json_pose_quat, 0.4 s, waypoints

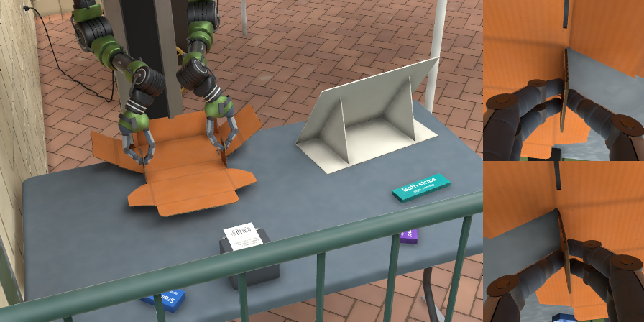R 595 -126 808, 40 3 -92, 3 100 5, 0, tips 0 -5 145, 12 9 146, -12 9 147. L 607 122 808, 39 -7 -92, 7 100 -5, 0, tips 0 8 144, 12 -7 145, -12 -7 147. Base. Camera 2211 -247 1876, -80 21 -57, 29 96 -5
{"right": {"position": [0.595, -0.126, 0.808], "rotation": [0.202, 0.017, 0.979, 0.019], "gripper": 0.000, "thumb": [0.000, -0.005, 0.145], "index": [0.012, 0.009, 0.146], "middle": [-0.012, 0.009, 0.147]}, "left": {"position": [0.607, 0.122, 0.808], "rotation": [0.202, 0.029, 0.978, -0.031], "gripper": 0.000, "thumb": [0.000, 0.008, 0.144], "index": [0.012, -0.007, 0.145], "middle": [-0.012, -0.007, 0.147]}, "base": [0.000, 0.000, 0.000]}

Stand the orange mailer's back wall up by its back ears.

{"right": {"position": [0.573, -0.125, 0.803], "rotation": [0.343, 0.010, 0.939, 0.016], "thumb": [0.000, 0.015, 0.133], "index": [0.012, -0.009, 0.139], "middle": [-0.012, -0.010, 0.137]}, "left": {"position": [0.585, 0.123, 0.804], "rotation": [0.340, 0.031, 0.939, -0.034], "thumb": [0.000, -0.012, 0.133], "index": [0.012, 0.008, 0.138], "middle": [-0.012, 0.011, 0.138]}}
